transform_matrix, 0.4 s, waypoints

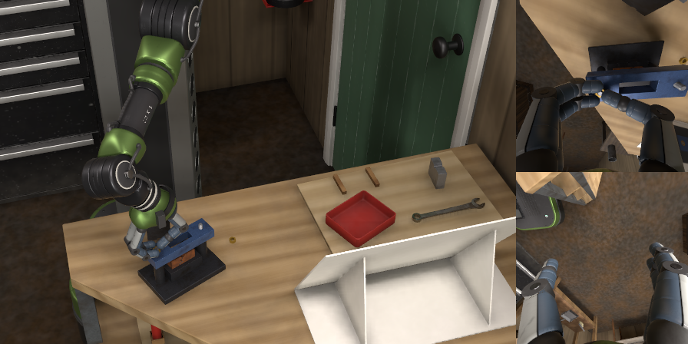R 660 -198 185, 0 0 -100, 100 0 0, 126, tips 0 -75 146, 12 74 147, -12 74 147. L 612 168 101, 0 -1 -100, -55 83 -1, 0, tips 0 8 126, 12 -7 130, -12 -10 131. Base. Camera 1667 448 1285, -74 -6 -67, -8 100 0
right matrix: 0.000 1.000 -0.002 0.660 1.000 0.000 0.000 -0.198 0.000 -0.002 -1.000 0.185; gripper: 0.126; thumb: 0.000 -0.075 0.146; index: 0.012 0.074 0.147; middle: -0.012 0.074 0.147
left matrix: -0.834 -0.551 0.003 0.612 -0.551 0.834 -0.006 0.168 0.001 -0.007 -1.000 0.101; gripper: 0.000; thumb: 0.000 0.008 0.126; index: 0.012 -0.007 0.130; middle: -0.012 -0.010 0.131
base: 0.000 0.000 0.000

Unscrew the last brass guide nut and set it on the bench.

right matrix: 0.000 1.000 -0.002 0.661 1.000 0.000 0.000 -0.198 0.000 -0.002 -1.000 0.184
left matrix: -0.813 -0.583 -0.002 0.614 -0.583 0.813 -0.003 0.169 0.003 -0.001 -1.000 0.100; gripper: 0.014; thumb: 0.000 0.016 0.128; index: 0.012 -0.017 0.130; middle: -0.012 -0.015 0.131
